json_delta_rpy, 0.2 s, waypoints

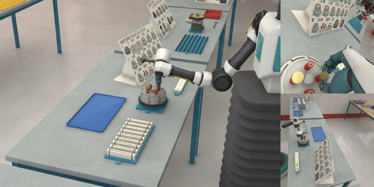R 488 -336 129, 0 0 -100, 2 -100 0, 24, tips 16 27 124, 24 64 126, 7 67 126, -10 43 56, -22 42 51. Base. Camera 481 1543 1054, 5 -88 -47, -100 -6 1

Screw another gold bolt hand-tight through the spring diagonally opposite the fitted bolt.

{"arm": {"position": {"x": 0.8, "y": -0.7, "z": -0.5}, "rotation": {"roll": 0.1, "pitch": 0.0, "yaw": 31.2}, "grip": 0.23, "thumb": {"thumb_x": 0.1, "thumb_y": 1.2, "thumb_z": 0.0}, "index": {"index_x": -0.3, "index_y": -1.4, "index_z": -0.2}, "middle": {"middle_x": 0.1, "middle_y": 0.5, "middle_z": 0.0}, "ring": {"ring_x": -0.1, "ring_y": 0.2, "ring_z": -0.1}, "little": {"little_x": 0.3, "little_y": 0.0, "little_z": -0.1}}, "base": {"forward": 0.0, "left": -0.1, "turn_left": 0.0}}
